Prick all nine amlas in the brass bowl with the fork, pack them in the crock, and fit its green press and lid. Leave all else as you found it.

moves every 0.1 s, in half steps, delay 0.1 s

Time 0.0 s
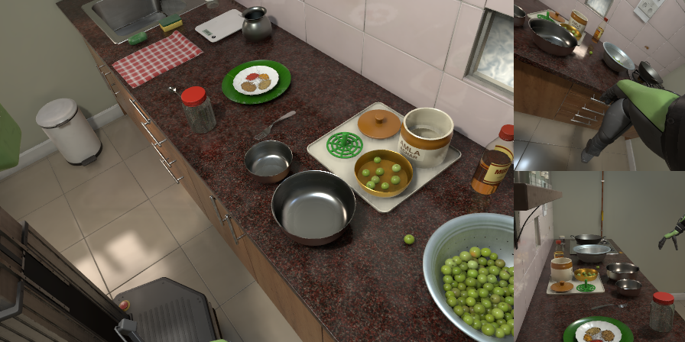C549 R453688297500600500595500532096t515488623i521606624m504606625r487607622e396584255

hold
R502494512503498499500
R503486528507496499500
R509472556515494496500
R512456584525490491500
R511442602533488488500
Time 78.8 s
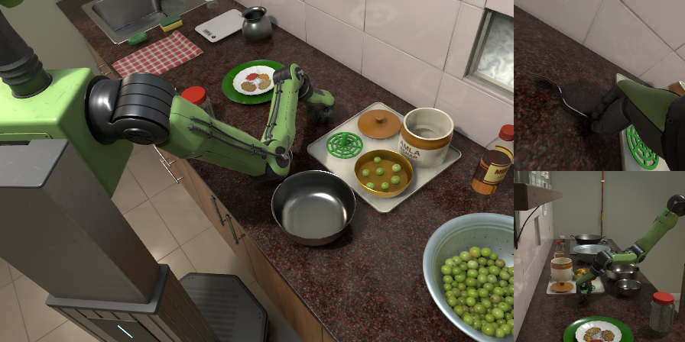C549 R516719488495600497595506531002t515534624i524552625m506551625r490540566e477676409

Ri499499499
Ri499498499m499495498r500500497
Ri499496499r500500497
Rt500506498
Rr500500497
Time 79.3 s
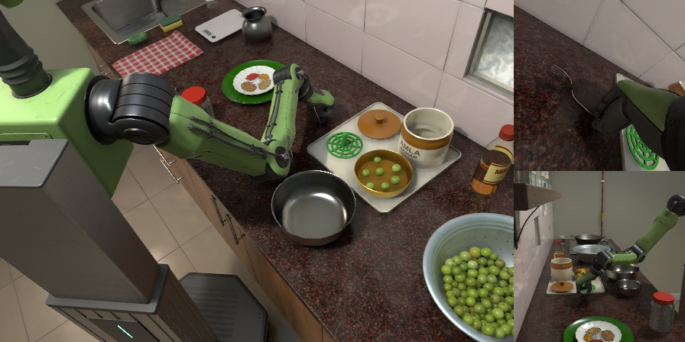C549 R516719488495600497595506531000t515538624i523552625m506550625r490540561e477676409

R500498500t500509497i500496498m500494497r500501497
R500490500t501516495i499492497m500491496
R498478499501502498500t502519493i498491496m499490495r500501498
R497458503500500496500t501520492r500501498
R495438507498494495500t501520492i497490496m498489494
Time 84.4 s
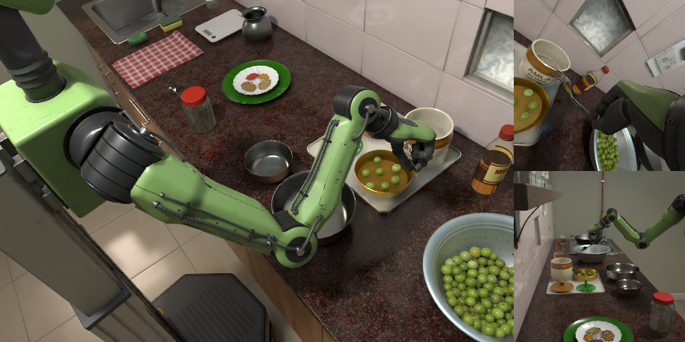C549 R558670391516595475596491526000t516538624i524551625m506548625r490543556e488668351

hold
hold
hold
R499498506497490497500m497489493
R498496514492480492500
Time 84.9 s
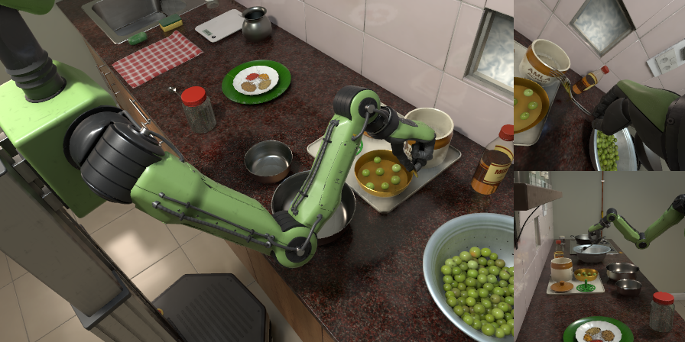C549 R558670391516595475596491526000t516538624i524551625m508548625r490543556e488668351

R498496525485464485500
R496494535479452478500m499490494
R493492541474444474500
R494490545471444470500
R491492546468444467500t499519493i498491496m502492496
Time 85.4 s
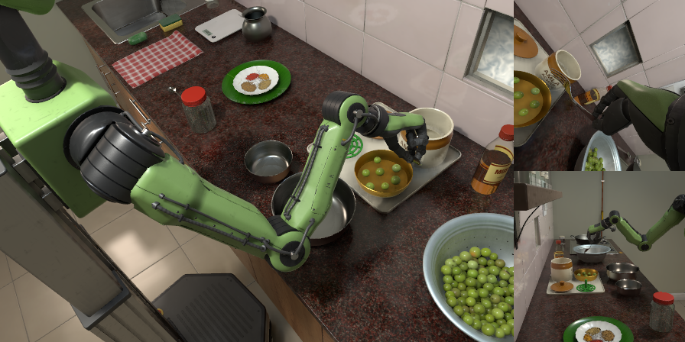C549 R558668398540587470579484559000t516538624i524551625m503548625r490543556e484672351

R489492545467446464500
R487492545466448462500
R487490546466450457500t498519492m502490494
R485492546467454455500
R483492545465458455500
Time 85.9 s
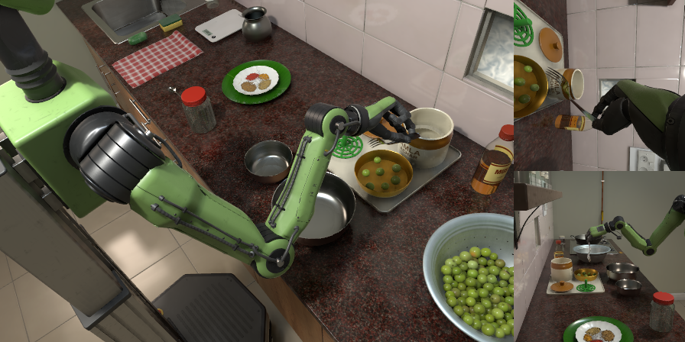C549 R557665410579557477536488592000t516538624i524551625m505549626r490543556e475679351

R481492544464462452500
R479492543464466448500i497493497m497489494
R478494541465470444500
R479498539467474445500
R480510531474482454500t499519493i498491497
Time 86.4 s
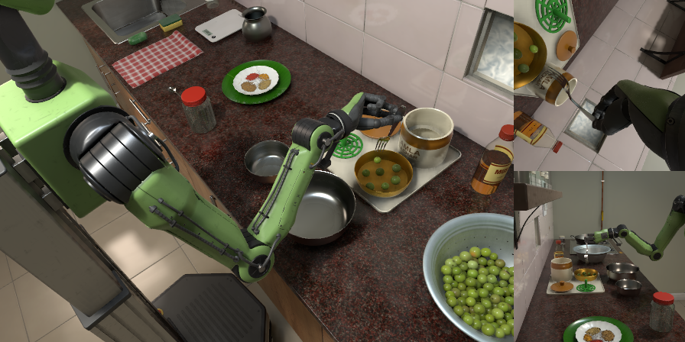C549 R553661422599511496502511599000t515538624i523551625m506549626r490543556e464685352

R484524522481488468500
R491530511490494483500
R496526505
R499516502
R500508500500500500500
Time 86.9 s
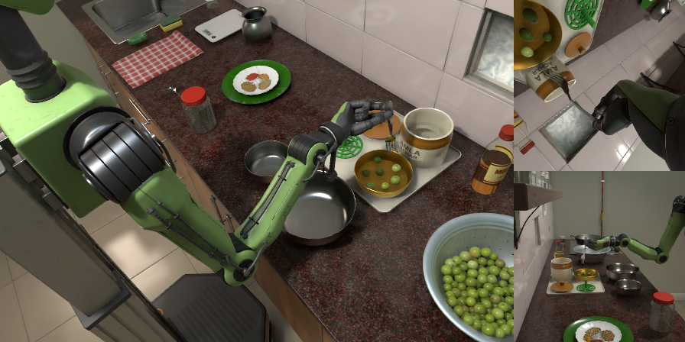C549 R550665427599485507497526597000t515538624i523550625m505549626r490543556e456688353

hold
hold
Rt500523490i497490494m500488492
Rt501529486i496486493m499484490
Rt501530485
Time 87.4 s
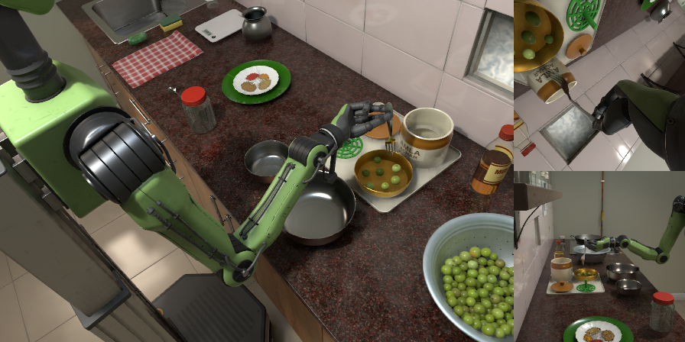C549 R550666427599485507497526597000t515538624i523550625m505549626r490543556e455689352

Rt501530485i497484492m499484490
Ri500481491m498484490
hold
Ri496485492r500497502
hold
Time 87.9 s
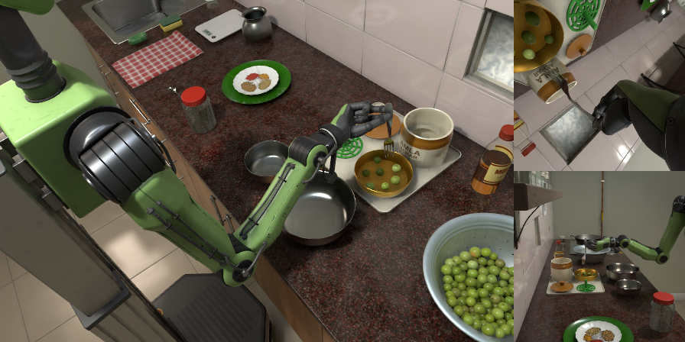C549 R550666427599485507497526597000t516538624i523549625m506548626r490543556e455689352

Rr500497502
Rr500497501
hold
hold
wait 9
R499502497497502507500
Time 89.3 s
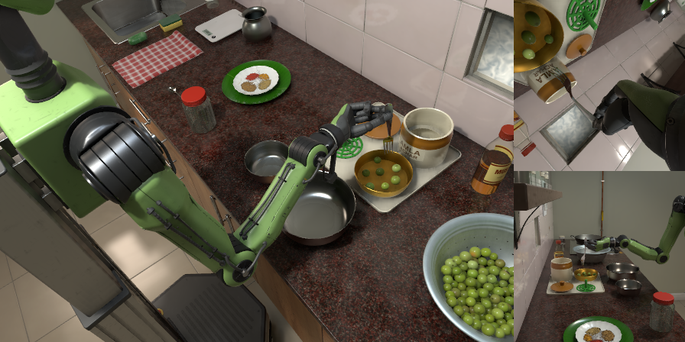C549 R550666427599485507497526597000t515539624i521550625m506548626r490538558e455689352

R500516496496504514500
R502572496497502512500
R501620498498498506500
R498566499
R500478500
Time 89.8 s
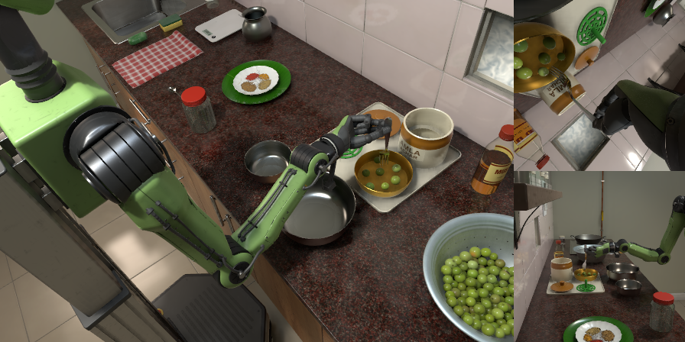C549 R550679427600493506496528596000t514539624i521550625m506548625r490538558e453689352

R512436503501506509500
R524418506501510513500
R525426508500508511500
R519442510500506504500
R514464508
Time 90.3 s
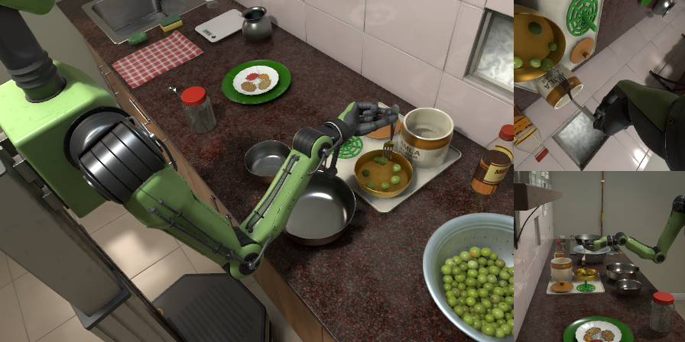C549 R554667427600499502499528596000t513538624i520550624m506548626r490538558e460687357

R508480506
R504492502
hold
hold
hold
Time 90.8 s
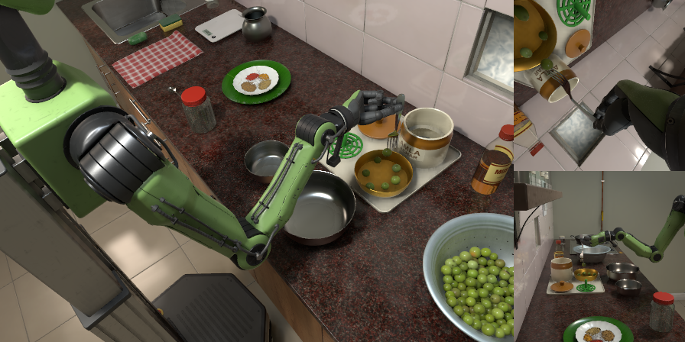C549 R556661429600499500500527596000t513538624i520550624m506548626r490538558e463685360

R508484506503500499500
R523464512503502497500
R549446528505504498500
R573442544507504499500
R590456558504504500500
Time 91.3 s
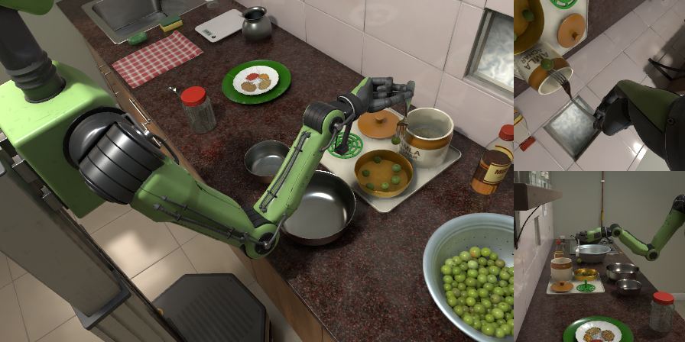C549 R563653432600498498502524597000t513538624i520550624m506548626r490538558e469682365

R593478562
R573492549500502500500
R545500532
R519502517
R505502509
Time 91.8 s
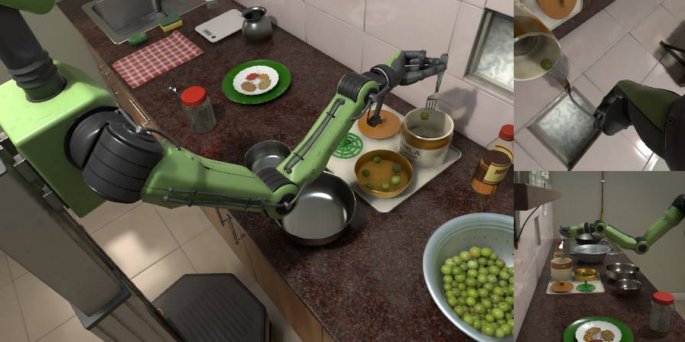C549 R582649444600498496504523597000t513538624i520550624m506548626r490538558e481670380

hold
R499500502
hold
hold
R500514500504500502500
R503534499506500502500
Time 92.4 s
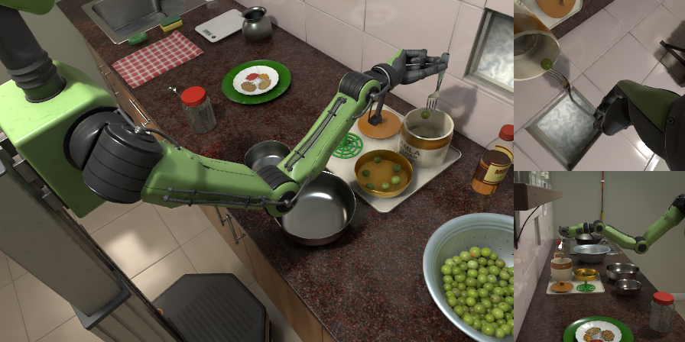C549 R582649445600498496504523597000t513538624i520550624m506548626r490538558e482669381

R505560498508500506500
R507580499510500507500
R505592498513500506500
R503590497515500506500
R503570497511500505500
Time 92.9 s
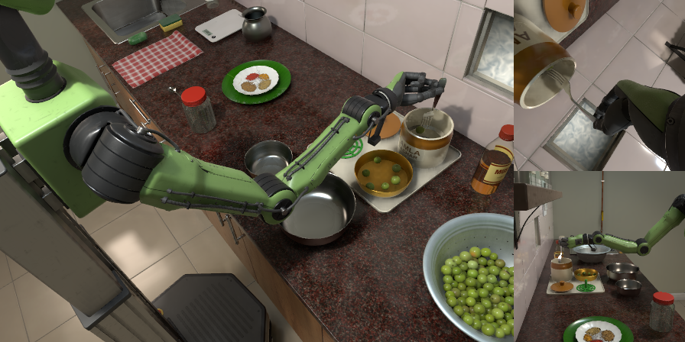C549 R584668444600503496503513599000t513538624i520550624m506548626r490538558e479672379

R500546500507500503500
R493522512504498502500
R483510523502496501500
R480500533500496500500
R480496533500496500500
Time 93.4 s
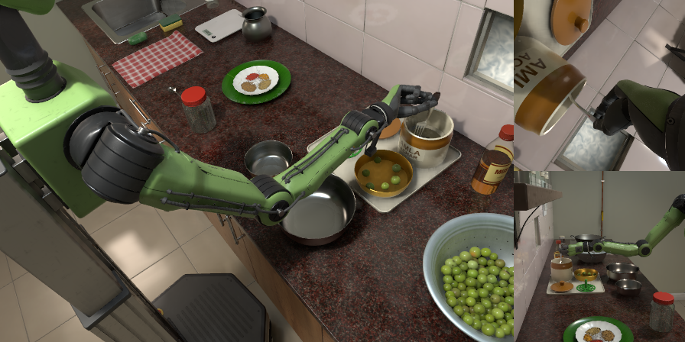C549 R582677447600505498502508600000t513538624i520550624m506548626r490538558e477674379

R487482520
R494470508
R499464497496500498500
R499460491493500497500
R503442484488502493500
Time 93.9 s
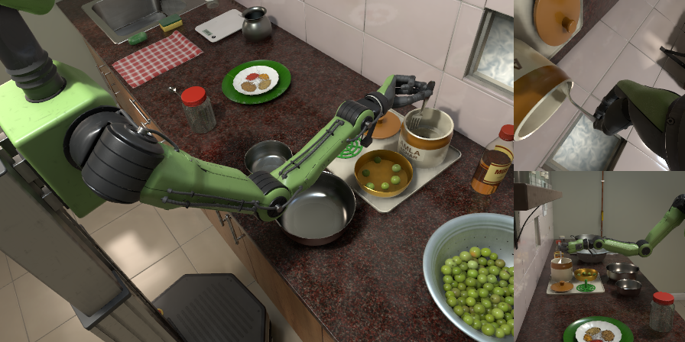C549 R580671450600505499500510599000t513538624i520550624m506549626r490538558e476673382

R503420477485502489500
R494414467485502489500
R479424456488504493500
R453450443
R432478434496502498500
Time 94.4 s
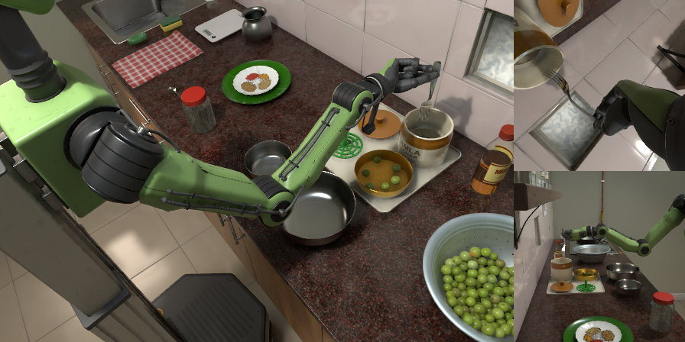C549 R577651442600497497503522598000t513538624i520550624m506549626r490538558e478673378

R431512438499500502500
R441540449502500505500
R460562466501500507500
R480568481501500509500
R492552492
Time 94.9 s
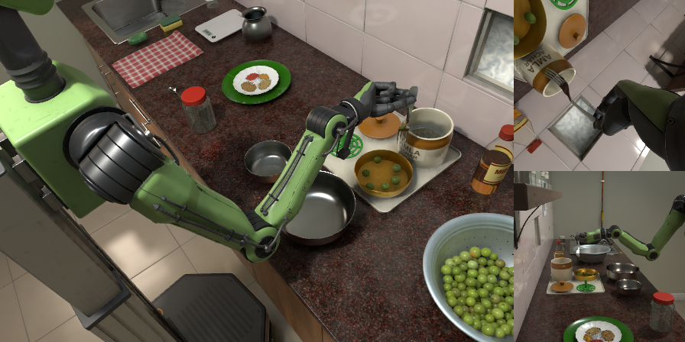C549 R562659429600501498502522598000t513538624i520550624m506549626r490538558e469682363

R497532497
R498516499500500500500
R500508500
hold
hold
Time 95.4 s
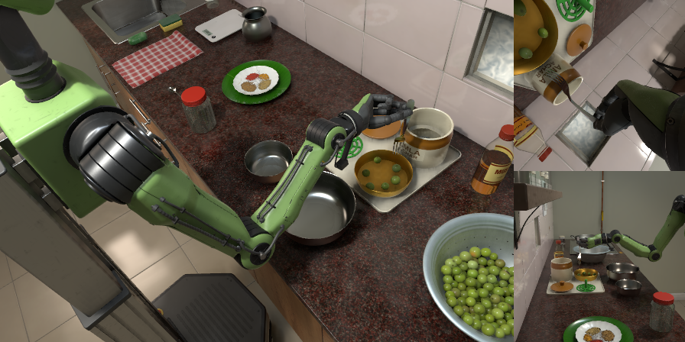C549 R561666428600503498501522598000t513538624i520550624m506549626r490538558e466684360

hold
R497502501506500501500
R496516500511498500500
R498576499508496501500
R498620499
R498568499500498500500
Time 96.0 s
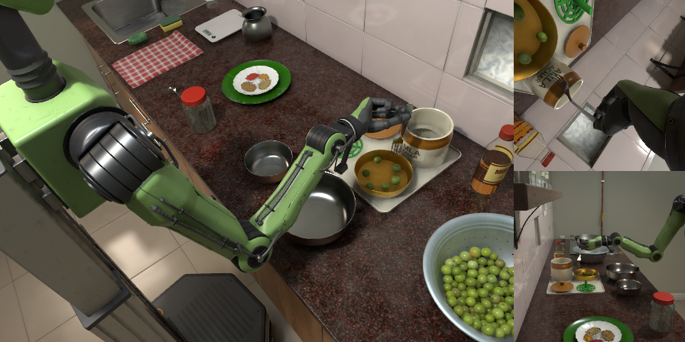C549 R561672428600504499500517599000t513538624i520550624m506549626r490538558e463685358

R497478501501500498500
R492438503499500493500
R489424506499498487500
R495432507
R507444509500502496500
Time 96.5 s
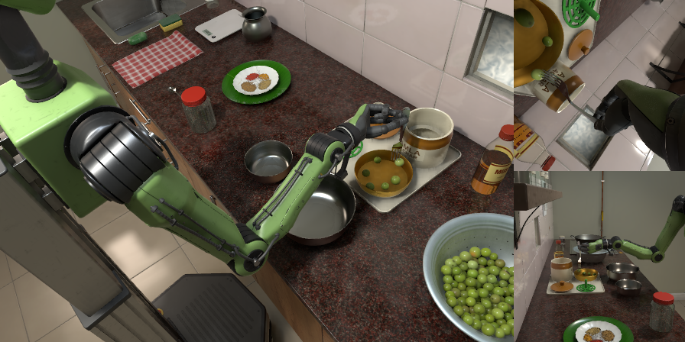C549 R560671429600499501499517599000t511538624i520549624m506549626r490538558e462686357

R511462509
R508482506
R504492502
hold
hold
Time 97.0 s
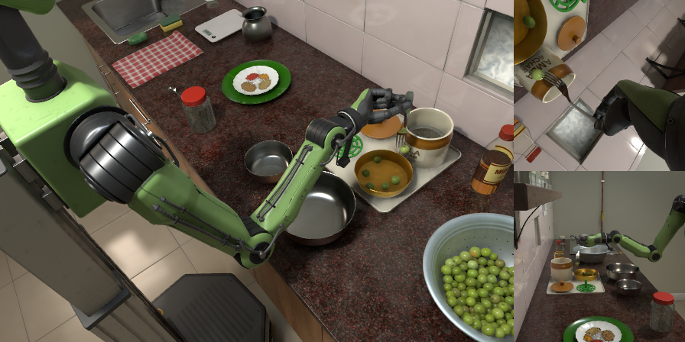C549 R561662431600497500500517599000t511538624i520549624m506549626r490538558e465684360

hold
R506482502503500499500
R513462506505502498500
R532444518508502497500
R554444532508504497500
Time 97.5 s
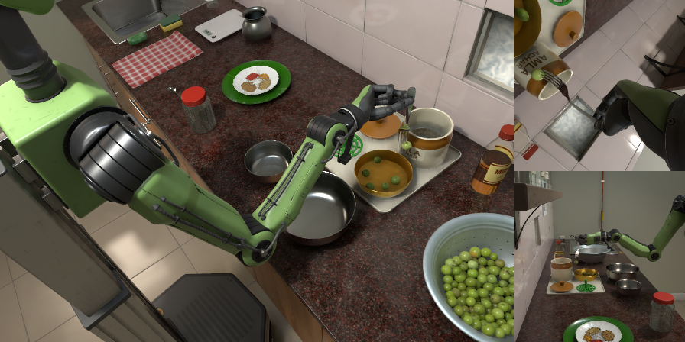C549 R563658431600496500501515599000t511538624i520549624m506549626r490538558e467683361

R575464549505504498500
R581498559
R567540546
R544574525499500497500
R522598505497498497500
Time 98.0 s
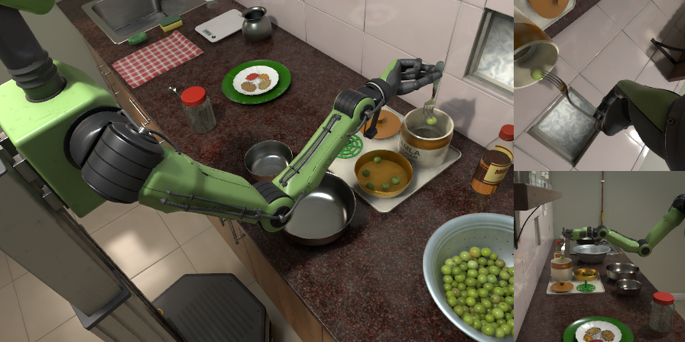C549 R580654442600495497504511599000t511538624i520549624m506549626r490538558e478674376

R509604493497498497500
R503586493
R503556493
R513526490501502498500
R523510486
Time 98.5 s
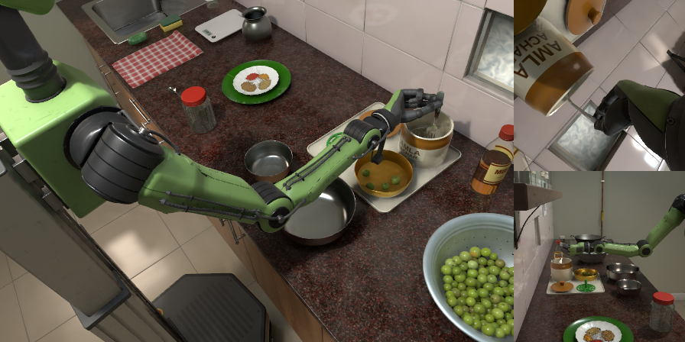C549 R584676442600492498503512599000t511538624i520549624m506549626r490538558e477675375

R531500483500504500500
R531498483499504502500
R520484489
R506468496500502500500
R494460504
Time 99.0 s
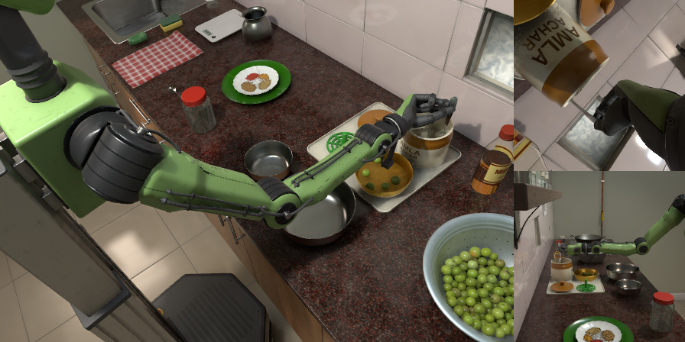C549 R591676438600492495506512599000t511538624i520549624m506549626r490538558e481671375

R485454511500500500500
R472432521501498503500
R457408523503498503500
R434408511503496503500
R411428495502494501500
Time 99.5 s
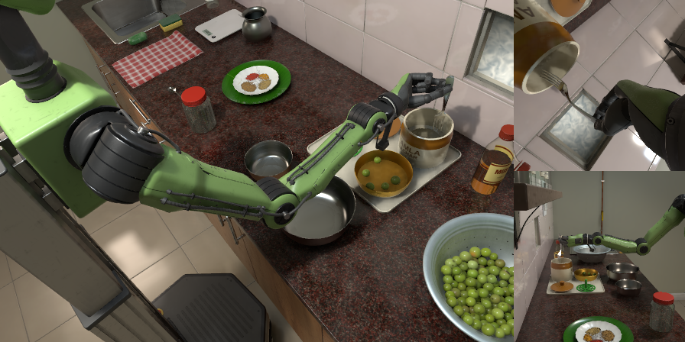C549 R585660441600494496505512599000t511538624i520549624m506549626r490538558e480672376

R390460473501494498500
R375490455501492498500
R374524448500490496500
R384546450499490491500
R405566457499490491500
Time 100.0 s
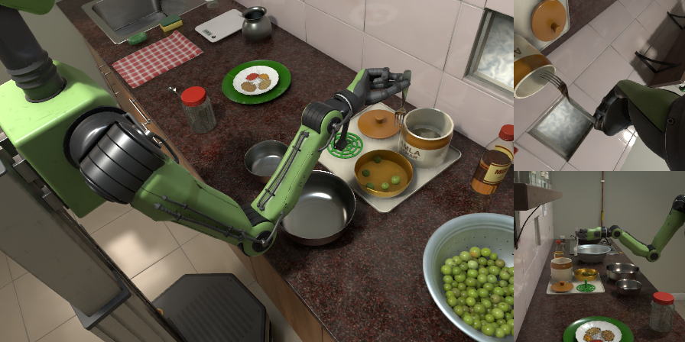C549 R556652434600493502498511599000t511538624i520549624m506549626r490538558e464685364

R431572468499492491500
R462560482500494496500
R484536491
R496518498
R500510500
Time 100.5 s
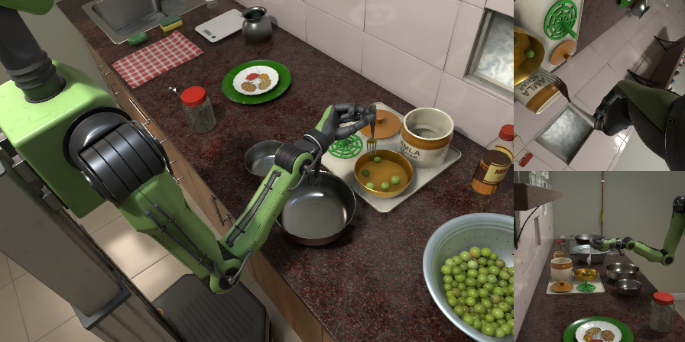C549 R540666427599488509493511599000t511538624i520549624m506549626r490538558e447691350

hold
hold
hold
R500504500497500501500
R500518500
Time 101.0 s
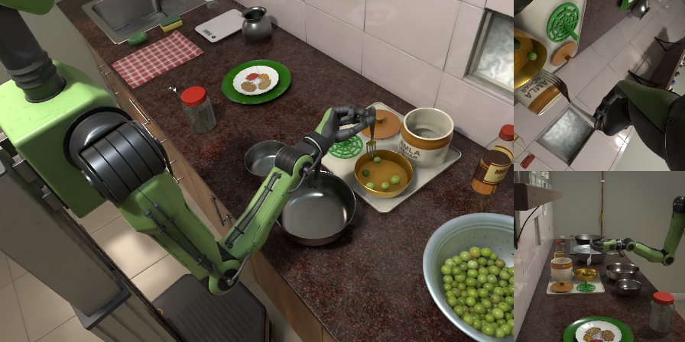C549 R540668427599488509493511599000t511538624i520549624m506549626r490538558e447691349

R500576500
R500620500
R498566499
R500480500498500504500
R513428501501502509500
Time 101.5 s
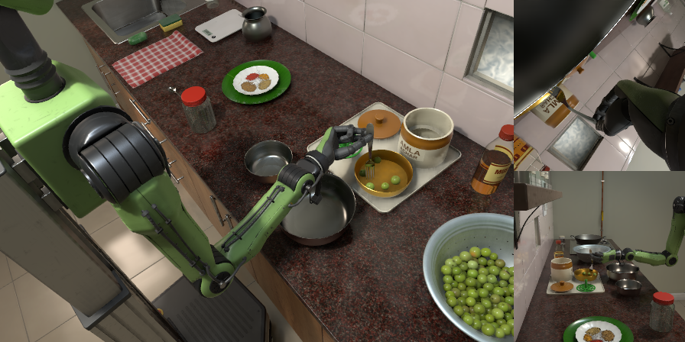C549 R540682427599489510492512599000t508539623i520547623m506550626r490538558e443692349

R525418502501506513500
R526428505500506511500
R522444509
R514464508500502500500
R509478504500502500500
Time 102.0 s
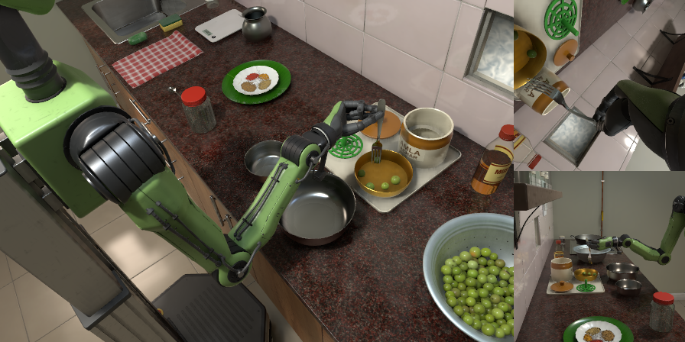C549 R546665428600496506495512599000t507539623i520547623m507550626r490538558e452690353

hold
hold
hold
Rt516528487
hold
Rm498485491
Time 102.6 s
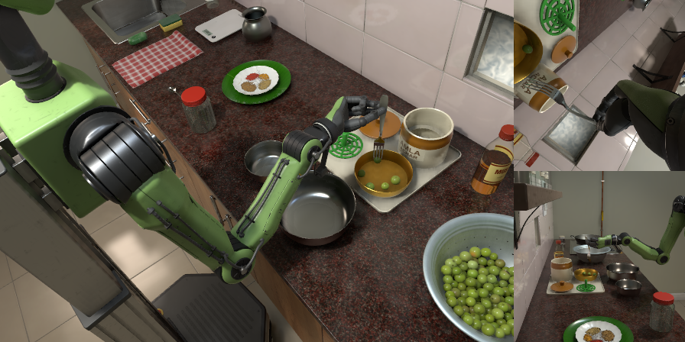C549 R547663428600496505495512599000t508539623i520547623m507550626r490538558e454689354

hold
hold
hold
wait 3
Rt518528487
hold
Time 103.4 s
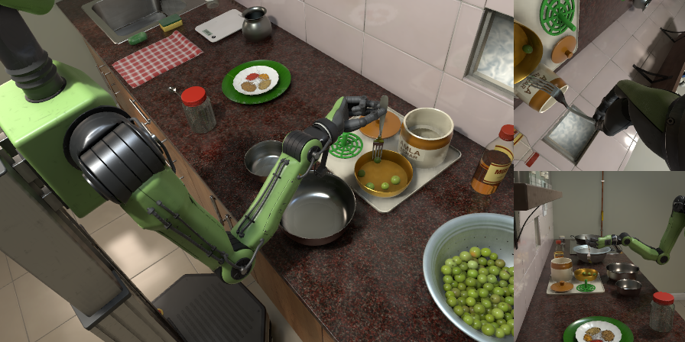C549 R547663428600496505495512599000t510539623i520547623m507550627r490538558e454689354

hold
Rt514528486i499486493
Rt507525488m499494497
Rt502515493i499488494m499496497
Rt502498501i501500500
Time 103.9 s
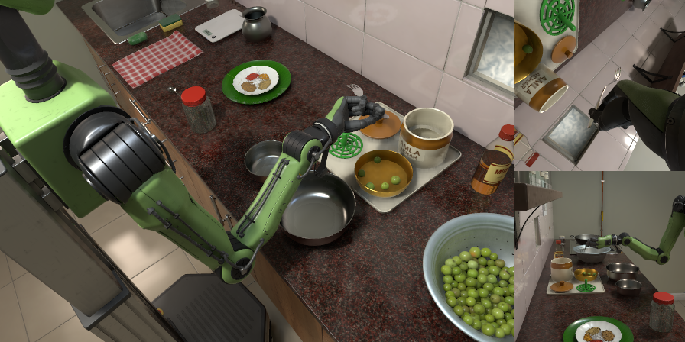C549 R547663428600496505495512599000t532557615i520540620m505537619r490538558e454689354

Rt505492503
hold
hold
Rt500501500i500499500
Rt500500501
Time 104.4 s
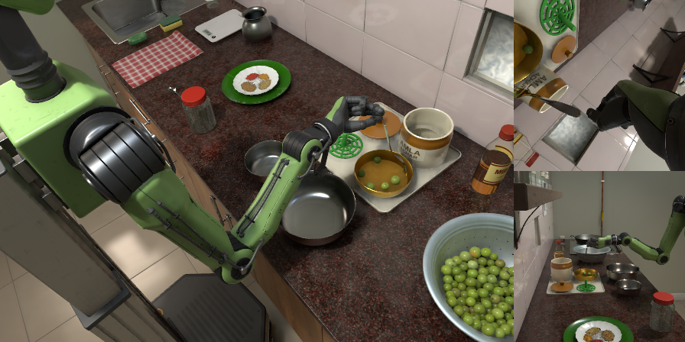C549 R547663428600496505495512599000t537550618i521546623m504535617r490538558e454689354

hold
hold
Rt499500500
hold
Rt491495503i501504501m501506502r500501504
Rt488491505i502505502m502512506
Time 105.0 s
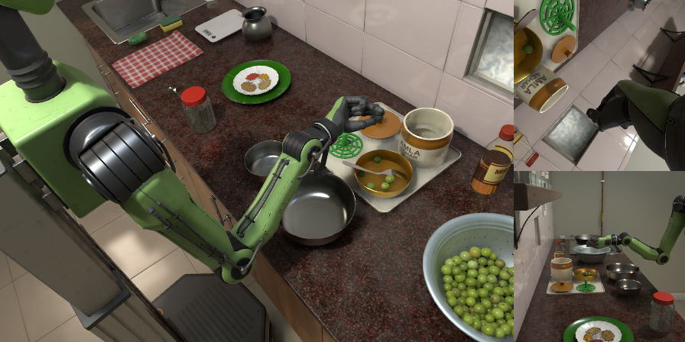C549 R547663428600496505495512599000t536550619i521545623m504534617r490538558e454689354

Rt489485505i502512502m502523507r500502506
Rt488477504i502519502m501524505
Rt489473504i504530503m501529504r500501503
Rt490471503i502530502m500525502r500501502
Rt493471501i500530501m500525502
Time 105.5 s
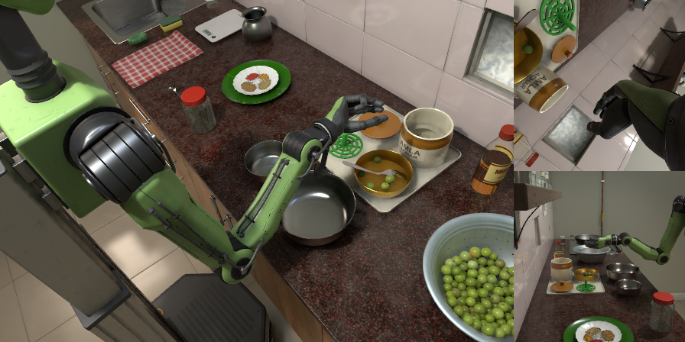C549 R547663428600496505495512599027t522526625i524569626m506567625r490540565e454689354

Rt494471500i499529500m500525501
Rt496478499i499523499m500526500
Ri500513498m500520499
Rt499492498
Ri500502499
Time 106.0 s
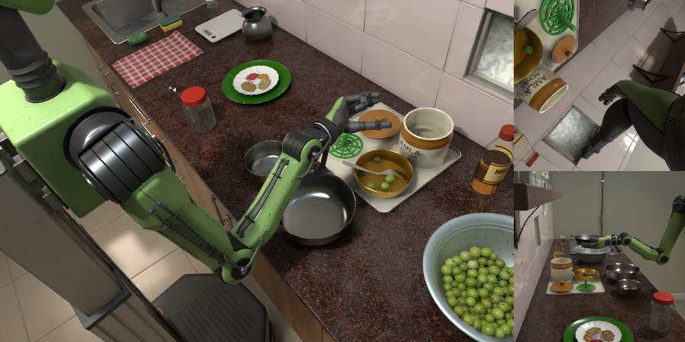C549 R547663428600496505495512599096t515492624i524604625m506604626r490540566e454689354

Rt499500500i500499500m500500499
R502502496504500502500t500511501i500491501m500491500
R504504486512500503500i500490500m500488500
R508508471521498507500t500512500m500487500
R513512455528496510500t500509499i500492499m500488500
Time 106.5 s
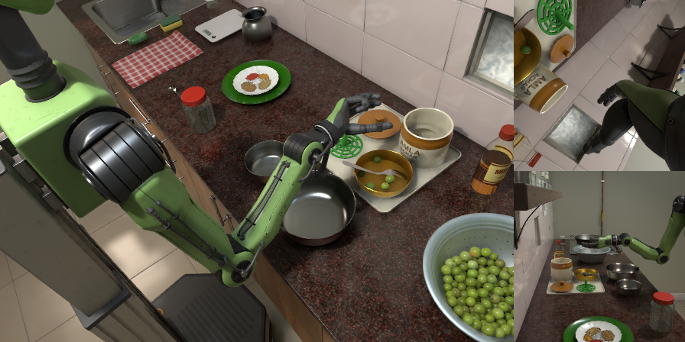C549 R547664427600498505495506600081t515499625i523594626m506597625r490540566e455689352

R516514446533492514500t500510500i500489500m500488500
R518516442533488519500t500513500i500488500m500488500
R516516442533486520500t500513500i500488500m500488500
R515516445529482523500t500511500i500488500m500488500
R512516446528480527500t500509500i500493500m500493500
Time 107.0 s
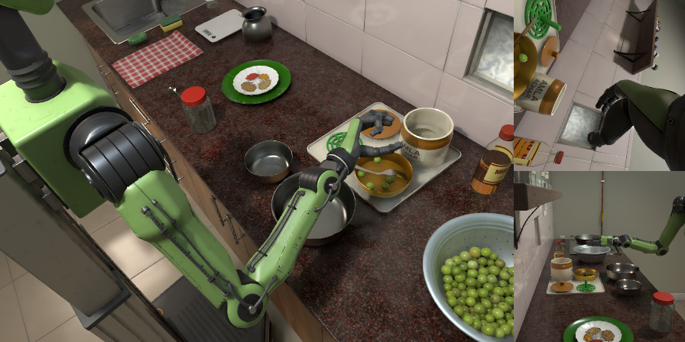C549 R551668412598510516487476596047t515516624i523578626m506578625r490540566e461682328

R512518446524478530500t501508499i500495499m500495499r500500499
R510520446520476535500t500501500i500497500m500497500r500500501
R508524445518474538500t500505499i500496499m500496499r500500499
R505524441516474544500t501518495i499489498m500490497r500500498
R504524441512476549500t500506499i500497499m500497499r500500499
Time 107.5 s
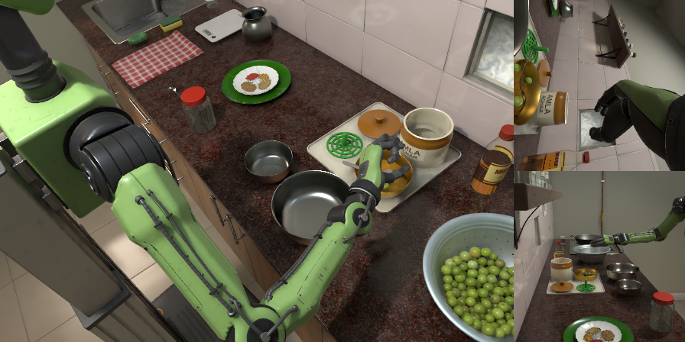C549 R553675399585534541478452585030t515525624i523570625m506570625r490540566e471662305

R502522435510478552500t501514497i500493499m500493499r500500498
R497522431511480557500t499488503i501506502m500505502r500500502
R493520425508482562500
R490518422505484565500
R488512421503488564500t500495501i500502500
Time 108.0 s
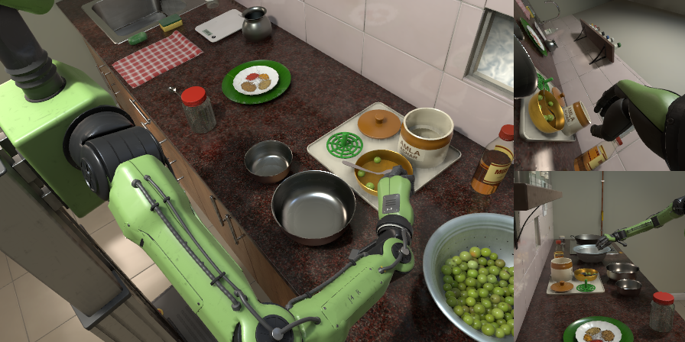C549 R551682381549565558491437577028t515526624i524569626m506569625r490540566e478640294

R487510423501490564500
R486506435499494554500
R489502459498498536500
R492500477498500519500
R496500489499500508500
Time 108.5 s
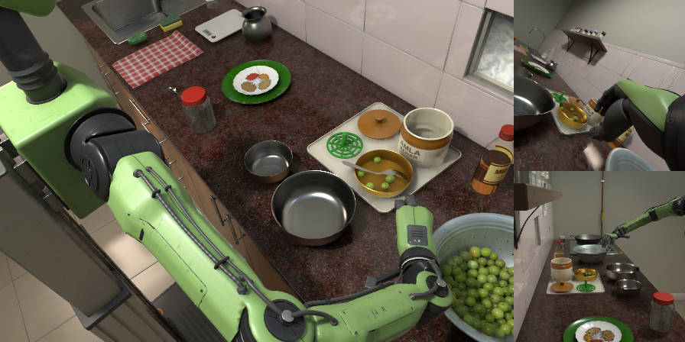C549 R547684365512579561515438577032t515523625i524570625m506570625r490540566e483628292

R497500497498500504500
R500500500
hold
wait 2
B500500504
B500500515
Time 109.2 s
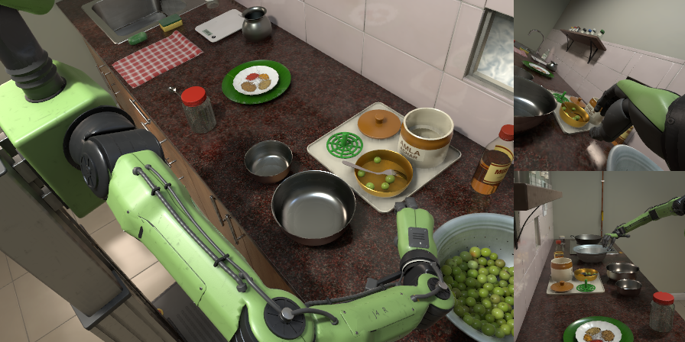C549 R547684364510579560517439577032t515523625i524570625m506570625r490540566e483626292

B500500531
R500500504 B500500546
B500500558
B500500566
R498498504 B500500572
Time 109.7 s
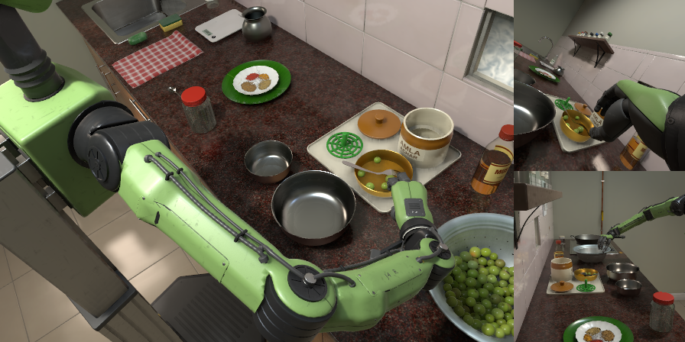C549 R547684384503579561507439579032t515523625i524570625m506570625r490540566e492626305

B500500574
B500500573
B500500568
B500500561
B500500550
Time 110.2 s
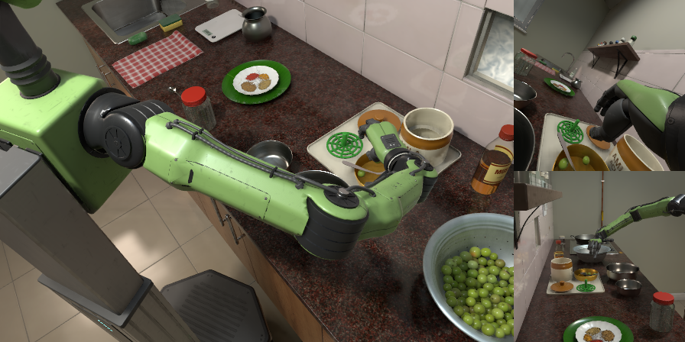C549 R539684426487579559486439578032t515523625i524570625m506570625r490540566e507626335

R501500498 B500500537
B500500523
R502500496
R502502496
hold
